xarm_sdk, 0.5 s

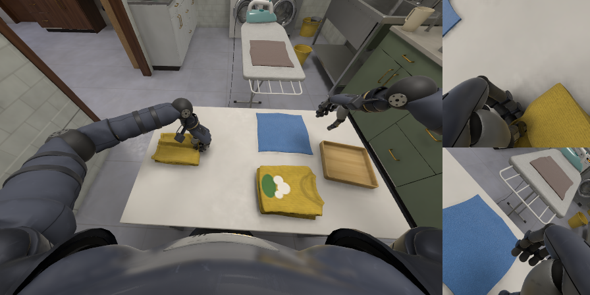R 504 -389 183, 0 0 -100, 98 21 0, 50, tips 15 14 124, 21 79 126, 4 79 125, -13 80 121, -28 82 109. L 484 108 20, 2 36 -93, 8 93 36, 0, tips 17 -43 122, 22 -57 126, 3 -56 125, -13 -51 122, -27 -53 109. Base. Head 0 57. Camera 120 0 592, 54 0 -84, 0 -100 0
right.set_servo_cartesian([504.2, -389.0, 182.7, 179.8, -0.2, 102.3])
right.set_gripper_position(444)
right.move_thumb(14.8, 14.2, 124.5)
right.move_index(20.8, 79.5, 125.7)
right.move_middle(4.1, 79.1, 125.4)
right.move_ring(-12.6, 79.8, 121.4)
right.move_little(-28.0, 81.5, 109.3)
left.set_servo_cartesian([484.5, 108.5, 19.7, 158.8, -0.7, 175.3])
left.set_gripper_position(0)
left.move_thumb(16.9, -43.1, 121.9)
left.move_index(21.7, -57.5, 125.5)
left.move_middle(3.5, -56.2, 125.0)
left.move_ring(-13.0, -51.5, 122.2)
left.move_little(-27.4, -53.1, 109.3)
base.move(0.0, 0.0, 0.0)
head.move(0.0, 57.2)

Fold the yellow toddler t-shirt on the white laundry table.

right.set_servo_cartesian([504.4, -389.0, 182.7, 179.9, -0.2, 102.3])
right.set_gripper_position(445)
right.move_thumb(15.0, 14.3, 124.5)
right.move_index(20.8, 79.2, 125.7)
right.move_middle(4.1, 78.6, 125.3)
right.move_ring(-12.6, 80.0, 121.4)
right.move_little(-27.9, 80.9, 109.3)
left.set_servo_cartesian([484.5, 108.6, 30.5, 157.9, -0.8, 175.3])
left.move_thumb(18.1, -65.0, 111.0)
left.move_index(20.4, -40.7, 118.5)
left.move_middle(4.0, -48.9, 121.8)
left.move_ring(-12.8, -51.7, 121.6)
base.move(0.1, 0.0, 0.0)
head.move(-0.1, 57.2)
